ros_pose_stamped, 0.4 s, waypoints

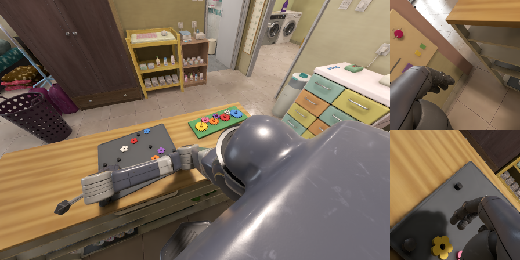R 474 11 853, 0 0 -100, 98 -18 0, 58, tips 15 10 124, 24 83 126, 6 83 125, -10 40 66, -21 40 59. L 331 411 875, 0 0 -100, -87 -50 0, 96, tips 15 12 123, 21 -106 124, 4 -106 125, -13 -107 122, -28 -104 102. Base. Head -50 48. Camera 84 -59 1420, 43 -51 -74, -76 -65 0
right_pose: {position: {x: 0.4743, y: 0.0109, z: 0.8528}, orientation: {x: 0.767, y: 0.642, z: 0.002, w: 0.000}}
right_gripper: {position: 0.0578}
right_thumb: {thumb_x: 0.0149, thumb_y: 0.0103, thumb_z: 0.1241}
right_index: {index_x: 0.0237, index_y: 0.0831, index_z: 0.1256}
right_middle: {middle_x: 0.0062, middle_y: 0.0831, middle_z: 0.1254}
right_ring: {ring_x: -0.0101, ring_y: 0.0405, ring_z: 0.0664}
right_little: {little_x: -0.0211, little_y: 0.0396, little_z: 0.0591}
left_pose: {position: {x: 0.3314, y: 0.4109, z: 0.8749}, orientation: {x: -0.866, y: 0.499, z: 0.002, w: 0.001}}
left_gripper: {position: 0.0960}
left_thumb: {thumb_x: 0.0151, thumb_y: 0.0120, thumb_z: 0.1231}
left_index: {index_x: 0.0211, index_y: -0.1057, index_z: 0.1242}
left_middle: {middle_x: 0.0040, middle_y: -0.1062, middle_z: 0.1253}
left_ring: {ring_x: -0.0125, ring_y: -0.1069, ring_z: 0.1215}
left_little: {little_x: -0.0281, little_y: -0.1044, little_z: 0.1022}
base: {forward: 0.0000, left: 0.0000, turn_left: 0.000}
head: {pan: -0.865, tilt: 0.835}

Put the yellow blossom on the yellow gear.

right_pose: {position: {x: 0.4737, y: 0.0087, z: 0.8525}, orientation: {x: 0.767, y: 0.642, z: 0.002, w: 0.000}}
right_gripper: {position: 0.0577}
right_thumb: {thumb_x: 0.0149, thumb_y: 0.0104, thumb_z: 0.1241}
right_index: {index_x: 0.0237, index_y: 0.0833, index_z: 0.1256}
right_middle: {middle_x: 0.0061, middle_y: 0.0824, middle_z: 0.1253}
right_ring: {ring_x: -0.0102, ring_y: 0.0407, ring_z: 0.0657}
right_little: {little_x: -0.0215, little_y: 0.0397, little_z: 0.0587}
base: {forward: 0.0000, left: 0.0001, turn_left: 0.000}
